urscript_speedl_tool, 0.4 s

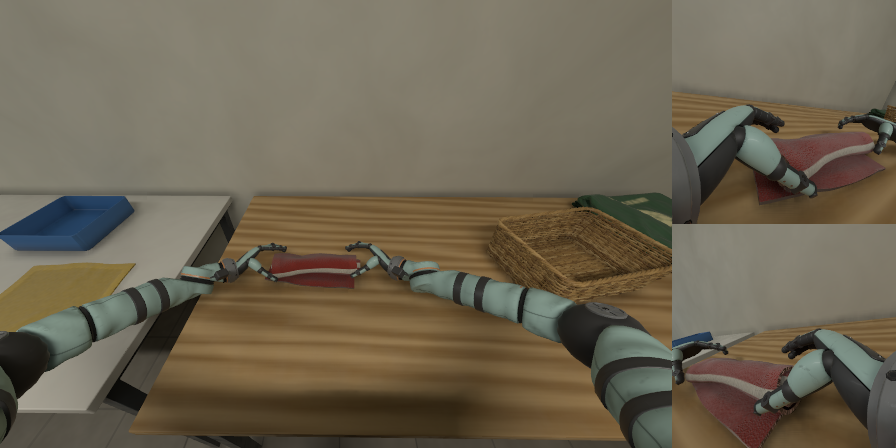R 46 501 438, -91 42 -1, -11 -23 97, 74, tips 12 -4 105, 18 82 106, 3 83 105. L -164 501 430, 90 43 0, -10 22 -97, 81, tips 13 10 103, 18 -88 105, 3 -88 106. Base. Head 0 30. Camera 543, 0 64 77, 100 0 0

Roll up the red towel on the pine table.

speedl(in_tool([-0.026, -0.008, 0.012, 0.00, 0.00, 0.00]), a=5) # right
rq_move(20) # right
set_thumb([0.000, 0.000, 0.000]) # right
set_index([0.000, 0.000, 0.000]) # right
set_middle([0.000, 0.000, 0.000]) # right
speedl(in_tool([-0.028, 0.008, 0.014, 0.00, 0.00, 0.00]), a=5) # left
rq_move(0) # left
set_thumb([0.000, 0.000, 0.000]) # left
set_index([0.000, 0.000, 0.000]) # left
set_middle([0.000, 0.000, 0.000]) # left
set_base([0.000, 0.000, 0.000])
set_head([0.00, 0.00])
